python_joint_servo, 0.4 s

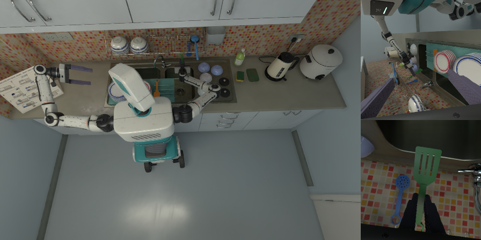R joints 64 52 -86 97 -4 -50 92, 689 -301 131, 93 -9 -35, 10 100 0, 15. L joints 91 82 -65 79 147 -102 23, 402 362 399, 8 -86 -50, -5 50 -86, 128. Torso joints 366. Base. Camera -392 -174 1350, 39 -3 -92, -12 -99 -2
right.servo_j([1.113, 0.913, -1.496, 1.692, -0.063, -0.867, 1.603])
right.gripper.move(0.015)
left.servo_j([1.589, 1.425, -1.129, 1.375, 2.558, -1.776, 0.405])
left.gripper.move(0.128)
torso.move(0.366)
base.move(0.000, 0.000, 0.000)

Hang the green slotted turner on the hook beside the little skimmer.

right.servo_j([0.998, 0.766, -1.420, 1.369, -0.531, -0.728, 1.914])
right.gripper.move(0.000)
